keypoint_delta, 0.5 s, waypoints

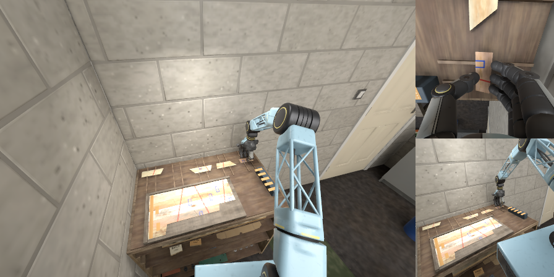R 297 838 849, -1 100 0, -24 0 97, 21, tips 0 -24 176, 30 21 178, 0 21 178, -30 21 178. Base. Camera 886, 0 61 79, 100 0 0

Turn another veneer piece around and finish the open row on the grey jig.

R500506498499501508501501499t500500500i500501500m500501500r500501500 B500500500
